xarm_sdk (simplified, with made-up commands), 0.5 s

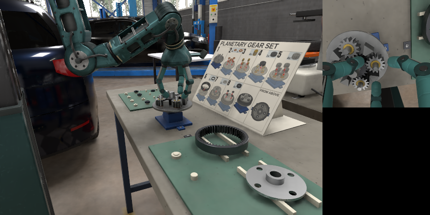R 379 -93 114, 0 0 -100, -77 -64 0, 49, tips 0 -32 152, 27 16 152, -31 18 153. Base. Camera -18 -715 318, 45 83 -32, 87 -49 -5
arm.set_servo_cartesian([379.2, -93.0, 114.5, 179.9, -0.1, -49.9])
arm.set_gripper_position(284)
arm.move_thumb(0.0, -32.0, 152.2)
arm.move_index(26.9, 15.5, 152.5)
arm.move_middle(-31.1, 17.9, 152.7)
base.move(0.0, 0.0, 0.0)

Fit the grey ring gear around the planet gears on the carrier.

arm.set_servo_cartesian([379.6, -96.1, 123.2, 179.8, 0.0, -49.9])
arm.set_gripper_position(282)
arm.move_thumb(0.0, -34.7, 152.3)
arm.move_index(30.2, 16.8, 152.5)
arm.move_middle(-30.0, 17.5, 152.4)
base.move(-0.1, 0.0, 0.0)
